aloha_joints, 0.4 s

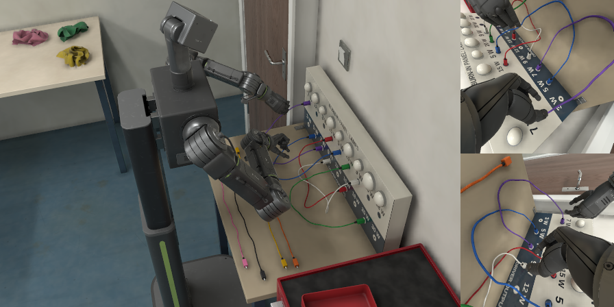R joints 36 12 -86 107 -15 -73 10, 415 93 132, 67 -27 -70, 36 93 -2, 12, tips 13 22 105, 13 57 106, 5 37 62, -8 33 55, -18 33 50. L joints 7 67 -33 126 22 -50 -31, 467 302 185, 61 50 -61, -38 86 33, 11, tips 13 -23 104, 13 -56 106, 5 -37 62, -8 -34 55, -18 -33 50. Torso joints 845. Base. Camera -55 -1282 1440, 13 73 -67, 97 -23 -6
[0.128, 1.175, -0.579, 2.208, 0.386, -0.872, -0.536, 0.14, 0.013, -0.023, 0.104, 0.013, -0.056, 0.106, 0.005, -0.037, 0.062, -0.008, -0.034, 0.055, -0.018, -0.033, 0.050, 0.622, 0.212, -1.500, 1.868, -0.257, -1.280, 0.166, 0.15, 0.013, 0.022, 0.105, 0.013, 0.057, 0.106, 0.005, 0.037, 0.062, -0.008, 0.033, 0.055, -0.018, 0.033, 0.050, 0.845, 0.000, 0.000, 0.000]

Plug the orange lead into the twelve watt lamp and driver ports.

[-0.088, 1.036, -0.515, 2.280, 0.001, -1.039, -0.211, 0.14, 0.013, -0.023, 0.104, 0.013, -0.056, 0.106, 0.005, -0.037, 0.061, -0.008, -0.034, 0.056, -0.017, -0.033, 0.049, 0.469, 0.554, -1.493, 2.118, -0.485, -1.267, 0.423, 0.15, 0.013, 0.022, 0.105, 0.013, 0.057, 0.106, 0.005, 0.037, 0.062, -0.008, 0.033, 0.055, -0.018, 0.033, 0.049, 0.845, 0.000, 0.000, 0.000]
